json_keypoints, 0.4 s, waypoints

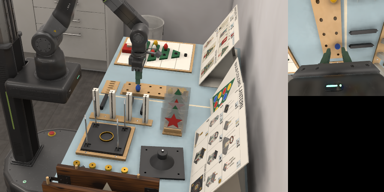R 498 -41 80, 0 1 -100, 0 -100 -1, 36. Base. Camera 760 -1529 1041, -13 81 -57, 98 17 2
{"arm": {"points": [498.3, -41.7, 199.8, 498.5, -12.9, 80.1, 498.4, -68.5, 79.6]}, "base": [0.0, 0.0, 0.000]}

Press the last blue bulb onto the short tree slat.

{"arm": {"points": [497.9, -46.9, 199.4, 498.2, -18.9, 79.5, 498.1, -74.5, 79.4]}, "base": [0.0, 0.1, 0.000]}
